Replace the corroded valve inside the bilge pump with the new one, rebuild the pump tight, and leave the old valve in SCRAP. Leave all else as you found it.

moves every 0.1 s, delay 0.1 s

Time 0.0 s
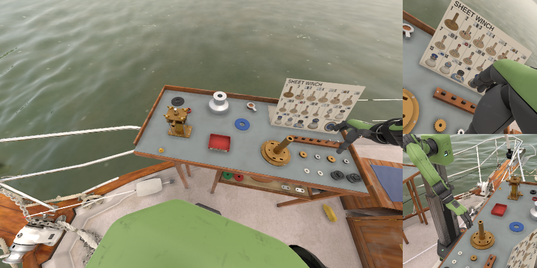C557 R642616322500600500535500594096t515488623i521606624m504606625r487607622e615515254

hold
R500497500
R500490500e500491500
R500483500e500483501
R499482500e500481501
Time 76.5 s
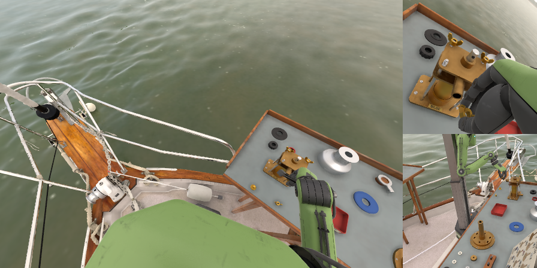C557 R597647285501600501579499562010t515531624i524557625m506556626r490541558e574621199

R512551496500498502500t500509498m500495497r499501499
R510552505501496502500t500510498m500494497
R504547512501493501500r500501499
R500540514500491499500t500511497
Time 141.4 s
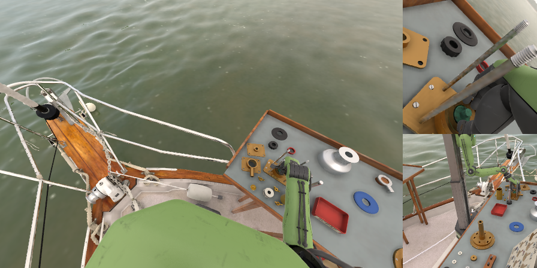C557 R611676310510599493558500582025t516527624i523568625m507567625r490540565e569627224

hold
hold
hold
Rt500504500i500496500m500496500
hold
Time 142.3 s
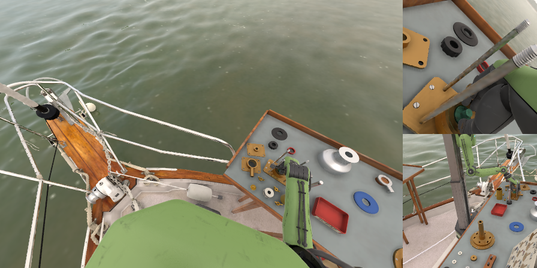C557 R611676311510599493558500582018t515530624i524563625m507563625r490540566e569627224

Ri500496500m500496500
Rt500503500i500496500m500496500
Rt500503500i500496500m500496500
Rt500503500i500495500m500496500
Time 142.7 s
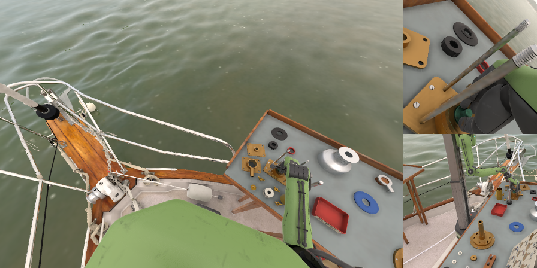C557 R611676311510599493558500582010t515533624i524558625m507558625r490540566e569627224

Rt500503500i500495500m500496500
Rt500503500i500495500m500498500
Rt500501500i500499500
Rt500505499i499498499m499497499r500500499
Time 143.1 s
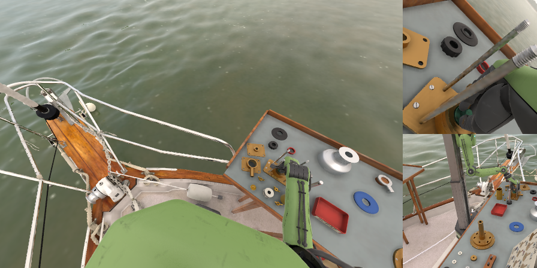C557 R611676311510599493558500582006t515534624i524554626m507556626r490540566e569627224

Rt501507498m499497498r500500497
Rt501508498i499496499m500495498
R500497500r500500497
R500490500500501500500r500500497
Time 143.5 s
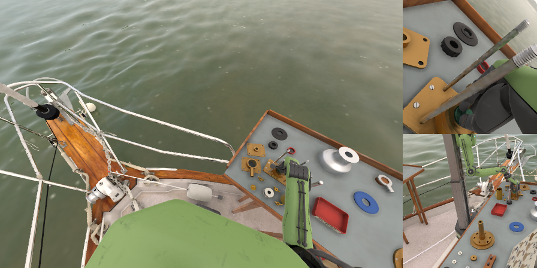C557 R611676311510599493558500582004t515535624i524554626m506555625r490540563e569627224

R500483500500502500500t500507498i499496498
R500477500500503500500r500500497
R500473500500503500500
R500471500500503500500
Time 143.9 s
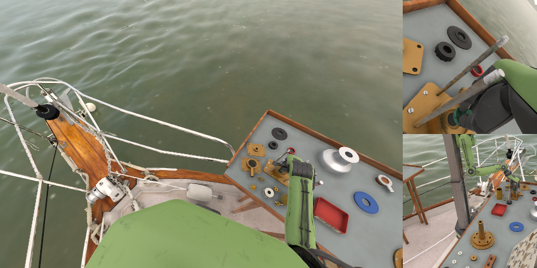C557 R611668310510599493560500580004t515535624i524553625m507555625r490541560e570627224

R497474497500503500500i499497499m499496498r500501498
R493479492
R486485483
R479490475500498500500
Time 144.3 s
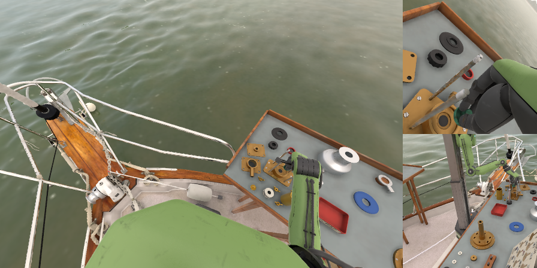C557 R609658308510599493563500578004t515535624i524554625m506555625r490541558e572626223

R477494470
R479495469501500501500
R488495467501504501500
R501494464501509500500
